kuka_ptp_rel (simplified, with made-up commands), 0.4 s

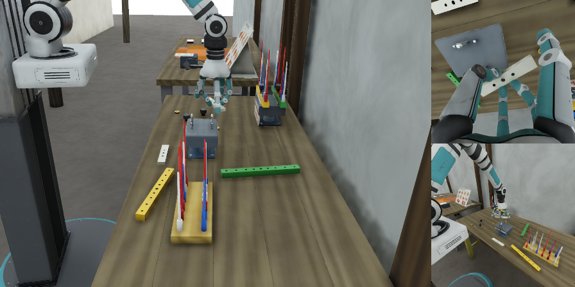R joints 8 33 107 0 40 -22, 573 -71 161, 0 0 -100, 97 24 0, 25, tips 0 -18 146, 89 -29 145, 13 18 146, -13 18 146, -89 -29 145. Torso joints 714. Base. Camera 361 -1269 561, 16 89 -42, 98 -17 2

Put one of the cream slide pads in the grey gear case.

PTP_REL {A1 4.76, A2 -1.35, A3 0.67, A4 -0.49, A5 0.77, A6 12.34}
GRIP(10.7)
